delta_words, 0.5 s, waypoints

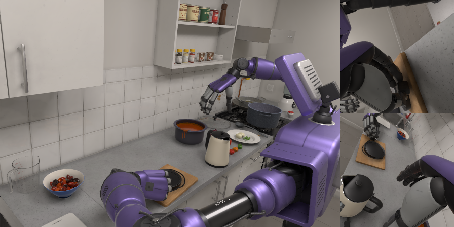R 375 545 1688, 0 100 0, -87 0 -49, 166, tips 26 -14 217, 37 177 219, 7 178 220, -22 179 213, -48 176 183. L -12 818 1139, -4 52 85, -100 -9 1, 33, tips 25 -55 216, 37 -117 219, 7 -112 218, -22 -111 213, -49 -115 191. Camera 875, 3 34 94, 100 -10 0

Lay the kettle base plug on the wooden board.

R right 0 close 1t500500500i500500500m500500500r500500500l500502500 L up 7 away 3 tipnear 7 ccw 1 tipright 2 close 15t503488497i499510498m500500500r500501500l500500500
